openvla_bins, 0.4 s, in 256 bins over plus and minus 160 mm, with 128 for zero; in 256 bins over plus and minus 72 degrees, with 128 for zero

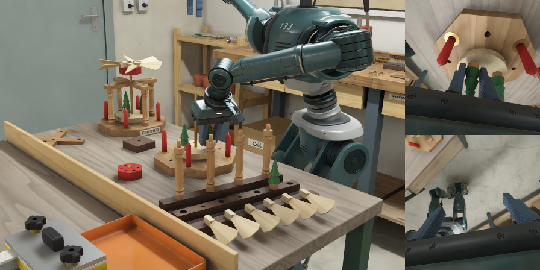R -30 -445 1769, 0 95 32, -28 -31 91, 110. L 16 11 1301, -16 76 63, -91 13 -39, 26. Base. Camera 500, 1 -95 -32

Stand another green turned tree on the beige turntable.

128 128 128 128 128 128 255 128 135 130 128 128 128 0 128 128 128
